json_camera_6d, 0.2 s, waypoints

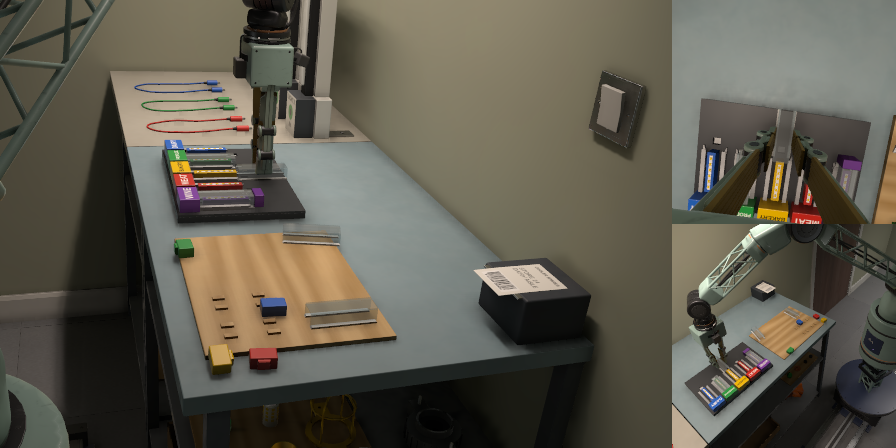R -150 -131 1513, -8 91 41, 28 42 -86, 30. Base. Camera 1438, 9 -91 -41
{"arm": {"position": [-0.150, -0.131, 1.513], "rotation": [0.956, -0.050, 0.290, 0.284, 0.418, -0.863], "gripper": 0.030}, "base": [0.000, 0.000, 0.000]}

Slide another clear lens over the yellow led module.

{"arm": {"position": [-0.155, -0.131, 1.512], "rotation": [0.955, -0.049, 0.291, 0.285, 0.418, -0.863], "gripper": 0.026}, "base": [0.000, 0.000, 0.000]}
